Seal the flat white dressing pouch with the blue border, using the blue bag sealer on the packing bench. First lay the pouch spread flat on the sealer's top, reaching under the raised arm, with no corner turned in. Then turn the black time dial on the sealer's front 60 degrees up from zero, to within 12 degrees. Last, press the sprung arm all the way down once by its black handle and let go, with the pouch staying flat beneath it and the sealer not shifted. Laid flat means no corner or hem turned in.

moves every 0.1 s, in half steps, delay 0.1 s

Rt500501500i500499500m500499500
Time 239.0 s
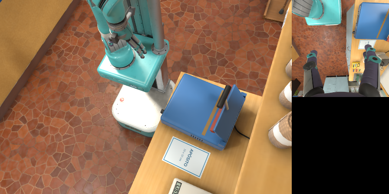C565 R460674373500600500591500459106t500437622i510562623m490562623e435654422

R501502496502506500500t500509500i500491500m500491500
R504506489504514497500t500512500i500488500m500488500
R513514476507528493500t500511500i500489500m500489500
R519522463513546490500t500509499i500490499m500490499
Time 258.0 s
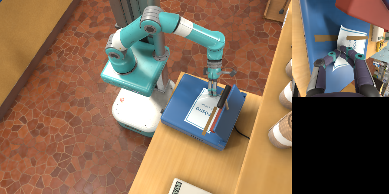C565 R541753361499576435467439428006t500488622i510509623m490509623e482688413

R500492514
R500486524
R500486526
R497488523t500496500i500504500m500504501
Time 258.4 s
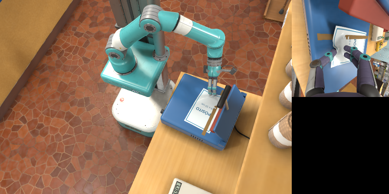C565 R541752364499576435467439428016t500484622i510514623m490514623e481687415

R492488513t500493500i500507500m500507501
R481486507500502502500m500507500
R462478506502502502500
R444474504502504502500
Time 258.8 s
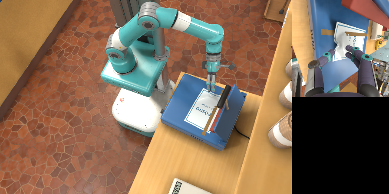C565 R539749367498576435467438428028t500478622i510520623m490520623e477684417

R423476501502504502500
R408484495504506501500
R398492491504506501500
R391498488504506501500
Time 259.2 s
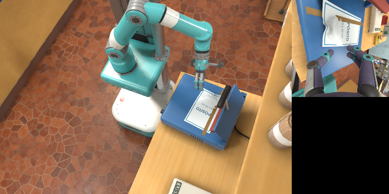C565 R525745367496577437465440428030t500477622i510521623m490522623e467678418

R391504486505506503500
R394512483507508503500
R406530480507508503500
R416546478505508503500
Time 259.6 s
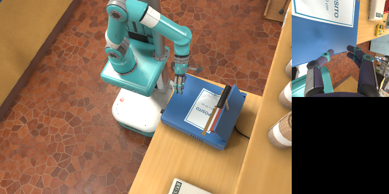C565 R503746365493579440463442427030t500477622i510521623m490522623e452671419

R430558476505506503500
R440562475504506501500
R457550480
R472534488
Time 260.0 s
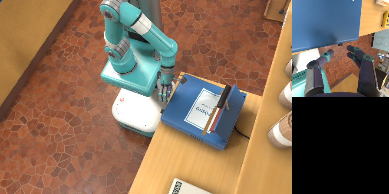C565 R488757360490581443461444427030t500477622i510521623m490522623e448671418

R487516496
hold
R500500500
hold
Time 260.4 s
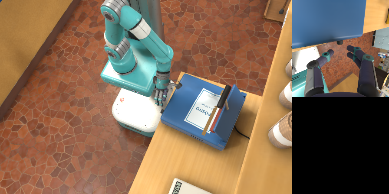C565 R484761358489581443460444427030t500477622i510521623m490522623e449671416

R500500498
R499508494
R498518488
R497528480
R496534474
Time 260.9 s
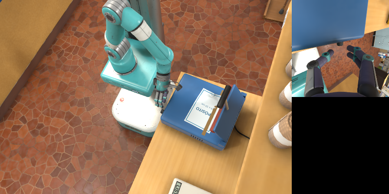C565 R484764357489582443460444427030t500477622i510521623m490522623e450671415

R496534474
R495530479
R496522486500500500500
R497514490t500505500i500495500m500496500
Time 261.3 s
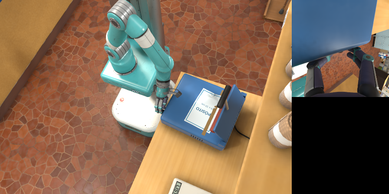C565 R483770352489582443460444427030t500477622i510521623m490522623e455674410

Rt500511500i500489500m500489500
Rt500507498i500494499m500495499
Rt500515494i500488496m500489497
Rt500523487i500484492m500485493
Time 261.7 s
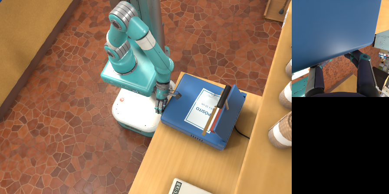C565 R483772351489582443460444427018t500482622i510515623m490514622e456674408

Rt500525487i500483492m500485493
R500498498502500500500t500526487i500481492m500487495
R498496498508500497500m500493498
R497496496515500492500t500524488m500497500
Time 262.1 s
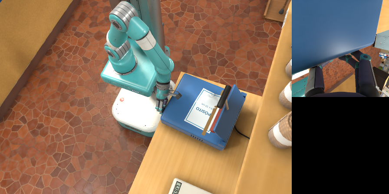C565 R483772351489583445460446426007t500485621i510515623m490499616e456674408

R495496495528500486500i500479491
R495494493538500480500t500523488
R493494491543500477500
R493496491545500475500
